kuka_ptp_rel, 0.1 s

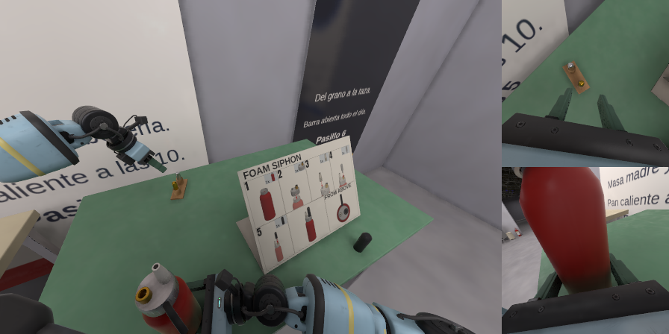R joints 71 14 -88 106 -83 22 -54, 260 198 55, -29 94 -19, 96 30 1, 76. L joints 115 70 -82 92 -90 70 -1, 585 430 178, 40 -17 -90, -39 -92 0, 47. Torso joints 404. Base. Head 12 37. Camera 200 17 523, 78 17 -60, 21 -98 0

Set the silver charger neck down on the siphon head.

R: PTP_REL {A1 -0.07, A2 -0.22, A3 -0.24, A4 0.06, A5 -0.76, A6 -0.27, A7 0.69}
R: GRIP(64.2)
L: PTP_REL {A1 -0.03, A2 -0.05, A3 -0.02, A4 -0.02, A5 -0.03, A6 -0.02, A7 0.03}
SET_base({forward 2.8, left -1.5, turn_left -0.08})
